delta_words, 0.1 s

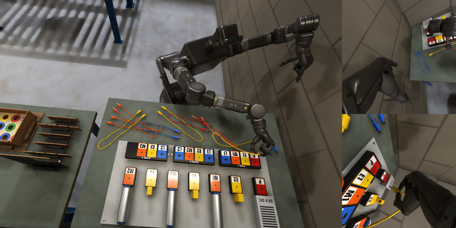R 486 768 198, -37 51 -78, 92 7 -40, 1, tips 18 35 106, 18 57 108, 6 45 63, -10 43 56, -22 42 51. L 660 590 586, 0 100 0, -45 0 89, 72, tips 15 12 123, 15 -106 124, 6 -44 74, -10 -40 66, -21 -39 60. Base. Camera 1742, 7 88 47, 100 -8 0

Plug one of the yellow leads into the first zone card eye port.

R left 3 down 11 near 13 tipnear 6 ccw 8 tipleft 2 close 1t502521487i505479483m500499500r500500500l500500500 L right 0 tipaway 0 close 1t500500500i500500500m500500500r500500500l500500500 B500500500
